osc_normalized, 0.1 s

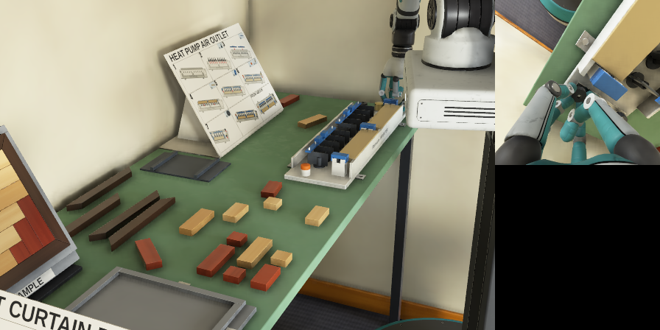R 161 -507 32, 2 10 -99, 83 -55 -4, 19, tips 0 -16 148, -20 7 93, 15 13 147, -5 17 145, -14 -2 144. Base. Camera 220 1479 688, 18 -90 -40, -98 -19 -3

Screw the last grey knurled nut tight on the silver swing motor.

[0.000, 0.000, 0.000, 0.008, 0.012, -0.172, 0.96, 0.000, 0.000, 0.000, 0.000, 0.000, 0.000, 0.000, 0.000, 0.000, 0.000, 0.000, 0.000, 0.000, 0.000, 0.000, 0.000, 0.000, 0.000]
